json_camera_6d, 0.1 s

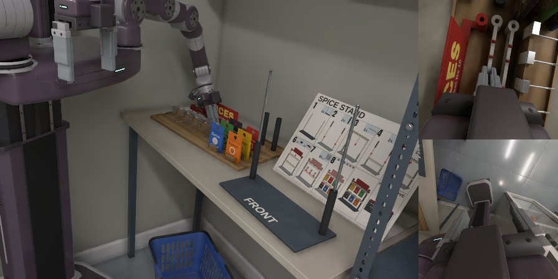R -220 -130 681, -9 91 41, -47 32 -82, 94. L 24 -72 1558, 24 97 3, -75 20 -63, 8. Base. Camera 601, 10 -91 -41
{"right": {"position": [-0.220, -0.130, 0.681], "rotation": [0.876, 0.271, -0.398, -0.473, 0.324, -0.820], "gripper": 0.094}, "left": {"position": [0.024, -0.072, 1.558], "rotation": [0.616, -0.131, -0.777, -0.751, 0.203, -0.629], "gripper": 0.008}, "base": [0.000, 0.000, 0.000]}

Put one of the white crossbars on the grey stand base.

{"right": {"position": [-0.220, -0.130, 0.681], "rotation": [0.876, 0.272, -0.398, -0.473, 0.325, -0.819], "gripper": 0.094}, "left": {"position": [0.024, -0.073, 1.558], "rotation": [0.616, -0.131, -0.777, -0.750, 0.204, -0.629], "gripper": 0.000}, "base": [0.000, 0.000, 0.001]}
